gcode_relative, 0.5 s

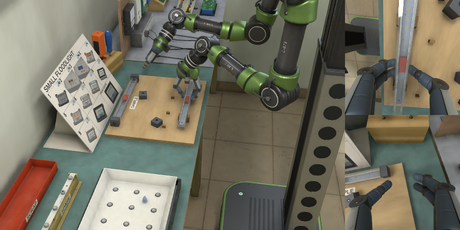R 628 -209 92, 52 -6 -85, -12 -99 0, 44, tips 0 -31 145, 12 30 146, -12 30 146. L 418 -3 75, 0 1 -100, 100 1 0, 20, tips 0 18 144, 12 -19 146, -12 -19 146. Base. Camera 226 1437 1062, 14 -79 -60, -99 -17 0

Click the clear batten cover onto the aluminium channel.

T1 G91 G1 X0.0 Y0.0 Z0.0 A0.0 B0.0 C0.0 S44.4
T2 G91 G1 X-1.5 Y0.5 Z-8.1 A-0.8 B1.0 C-0.8 S5.2
T2 M100 (index) 0.0 0.9 -1.1
